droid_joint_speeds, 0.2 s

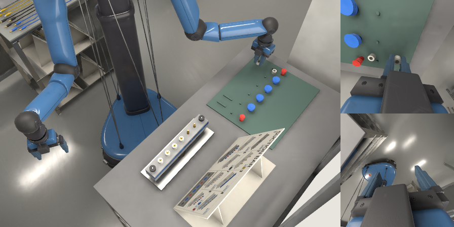R joints 24 9 105 0 -114 -24, 445 -377 145, 0 0 -100, 0 -100 0, 94. L joints 75 10 87 0 -97 -132, 192 622 57, 0 0 -100, -85 -53 0, 20. Torso joints 743. Base. Camera 1078 -38 1207, -53 12 -84, 27 96 -4

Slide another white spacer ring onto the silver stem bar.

[0.00, 0.00, 0.00, 0.00, 0.00, 0.00, 0.00, -0.19, -0.13, 0.75, 0.00, -0.63, 0.19, 0.84, 0.000, 0.000, 0.000, 0.00]
